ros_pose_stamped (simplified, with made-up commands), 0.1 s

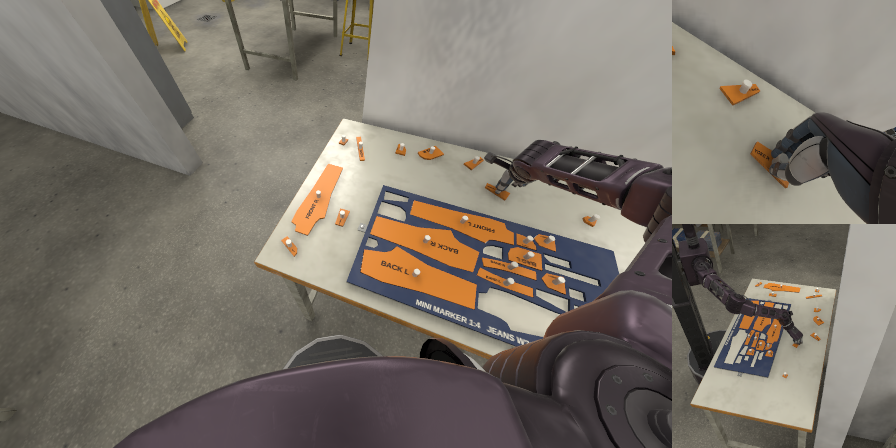R 497 -540 820, 0 0 -100, 62 -78 0, 5, tips 12 28 105, 20 45 106, 5 47 105, -8 33 52, -17 32 47. Base. Camera 119 -13 1342, 53 -7 -85, -14 -99 0
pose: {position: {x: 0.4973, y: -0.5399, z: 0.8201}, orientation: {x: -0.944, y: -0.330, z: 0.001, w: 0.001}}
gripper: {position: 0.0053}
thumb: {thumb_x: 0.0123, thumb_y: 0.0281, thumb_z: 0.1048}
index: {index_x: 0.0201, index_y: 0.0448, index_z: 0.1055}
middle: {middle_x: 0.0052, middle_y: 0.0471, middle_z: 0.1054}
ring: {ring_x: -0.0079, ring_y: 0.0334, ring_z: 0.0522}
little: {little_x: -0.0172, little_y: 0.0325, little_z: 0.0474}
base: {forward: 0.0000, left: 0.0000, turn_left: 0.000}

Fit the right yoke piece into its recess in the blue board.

pose: {position: {x: 0.4974, y: -0.5399, z: 0.8201}, orientation: {x: -0.944, y: -0.330, z: 0.000, w: 0.001}}
gripper: {position: 0.0000}
thumb: {thumb_x: 0.0135, thumb_y: 0.0329, thumb_z: 0.1031}
index: {index_x: 0.0193, index_y: 0.0426, index_z: 0.1046}
middle: {middle_x: 0.0051, middle_y: 0.0457, middle_z: 0.1046}
ring: {ring_x: -0.0079, ring_y: 0.0335, ring_z: 0.0519}
little: {little_x: -0.0168, little_y: 0.0327, little_z: 0.0474}
base: {forward: -0.0002, left: -0.0002, turn_left: 0.000}
